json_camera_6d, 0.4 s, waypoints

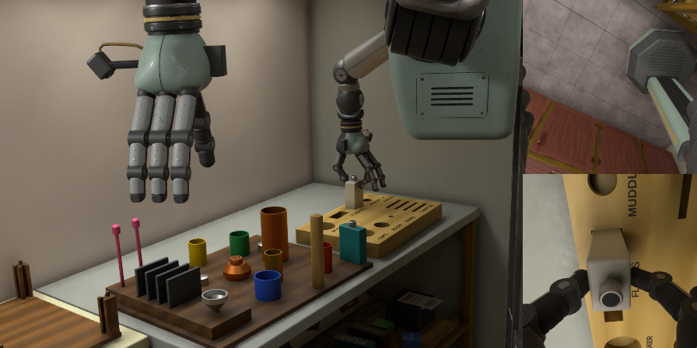R 260 24 1895, 8 97 21, 80 7 -59, 26, tips 0 -23 144, 23 77 145, 0 21 146, -23 77 145. L -84 -5 738, 5 97 24, 24 -24 94, 126, tips 0 76 145, 23 -74 147, 0 -74 147, -23 -74 147. Base. Camera 599, -5 -97 -24
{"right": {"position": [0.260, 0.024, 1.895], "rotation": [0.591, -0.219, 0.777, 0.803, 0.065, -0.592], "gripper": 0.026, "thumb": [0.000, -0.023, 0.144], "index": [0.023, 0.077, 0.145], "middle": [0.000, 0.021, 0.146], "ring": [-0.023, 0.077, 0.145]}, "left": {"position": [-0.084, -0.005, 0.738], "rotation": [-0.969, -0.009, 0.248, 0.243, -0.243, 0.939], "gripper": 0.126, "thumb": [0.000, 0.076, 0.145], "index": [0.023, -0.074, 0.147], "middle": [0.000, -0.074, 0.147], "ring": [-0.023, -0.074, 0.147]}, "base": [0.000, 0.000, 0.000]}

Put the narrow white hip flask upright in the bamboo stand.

{"right": {"position": [0.260, 0.033, 1.898], "rotation": [0.591, -0.219, 0.777, 0.803, 0.066, -0.592], "gripper": 0.011, "thumb": [0.000, -0.005, 0.137], "index": [0.023, 0.077, 0.145], "middle": [0.000, -0.004, 0.135], "ring": [-0.023, 0.077, 0.145]}, "left": {"position": [-0.083, -0.005, 0.738], "rotation": [-0.969, -0.011, 0.248, 0.243, -0.244, 0.939], "gripper": 0.126, "thumb": [0.000, 0.076, 0.145], "index": [0.023, -0.074, 0.147], "middle": [0.000, -0.074, 0.147], "ring": [-0.023, -0.074, 0.147]}, "base": [0.000, 0.000, 0.000]}
